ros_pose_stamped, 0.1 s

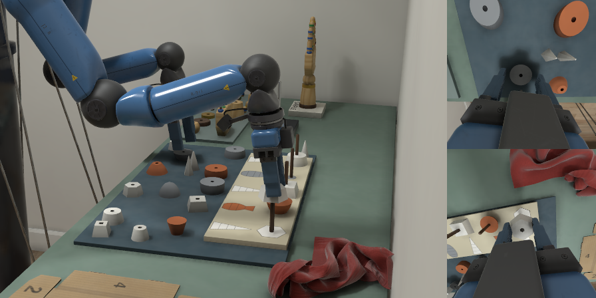R 624 -213 881, 17 0 -99, -1 -100 0, 45. L 326 189 820, 17 -3 -98, -18 -98 0, 65. Base. Camera 789 -1463 1382, -20 93 -32, 98 22 1
right_pose: {position: {x: 0.6236, y: -0.2129, z: 0.8813}, orientation: {x: 0.996, y: -0.003, z: 0.085, w: 0.002}}
right_gripper: {position: 0.0455}
left_pose: {position: {x: 0.3256, y: 0.1888, z: 0.8201}, orientation: {x: 0.992, y: -0.089, z: 0.087, w: 0.007}}
left_gripper: {position: 0.0649}
base: {forward: 0.0000, left: 0.0000, turn_left: 0.000}

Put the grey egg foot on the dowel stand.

right_pose: {position: {x: 0.6238, y: -0.2129, z: 0.8499}, orientation: {x: 0.996, y: -0.003, z: 0.085, w: 0.002}}
right_gripper: {position: 0.0395}
left_pose: {position: {x: 0.3258, y: 0.1889, z: 0.8019}, orientation: {x: 0.992, y: -0.089, z: 0.088, w: 0.007}}
left_gripper: {position: 0.0589}
base: {forward: -0.0001, left: 0.0000, turn_left: 0.000}
